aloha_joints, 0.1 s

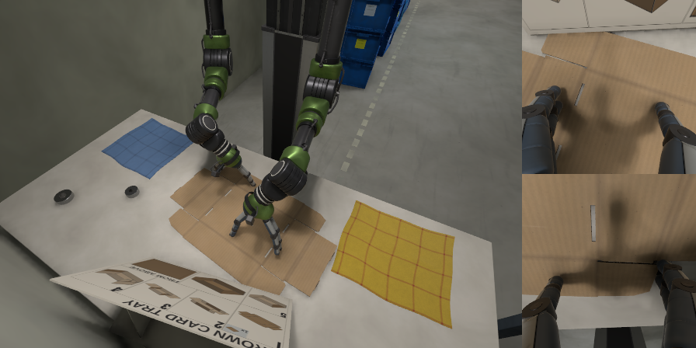R joints -30 7 81 41 -79 113, 397 60 16, -15 -1 -99, 11 -99 -1, 126, tips 0 -75 145, 12 74 146, -12 74 147. L joints 12 2 85 40 -67 69, 567 267 22, 44 16 -89, 20 -98 -7, 126, tips 0 75 145, 12 -74 146, -12 -74 147. Torso joints 712. Base. Camera 818 469 693, -54 -37 -76, -55 83 -2
[0.210, 0.030, 1.482, 0.697, -1.176, 1.207, 1.00, 0.000, 0.075, 0.145, 0.012, -0.074, 0.146, -0.012, -0.074, 0.147, -0.530, 0.115, 1.414, 0.712, -1.384, 1.965, 1.00, 0.000, -0.075, 0.145, 0.012, 0.074, 0.146, -0.012, 0.074, 0.147, 0.712, 0.000, 0.000, 0.000]

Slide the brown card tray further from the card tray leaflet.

[0.198, 0.039, 1.464, 0.662, -1.158, 1.222, 0.93, 0.000, 0.064, 0.150, 0.012, -0.074, 0.146, -0.012, -0.073, 0.147, -0.492, 0.136, 1.339, 0.792, -1.392, 1.840, 0.93, 0.000, -0.075, 0.146, 0.012, 0.043, 0.153, -0.012, 0.074, 0.147, 0.711, 0.000, 0.000, 0.000]
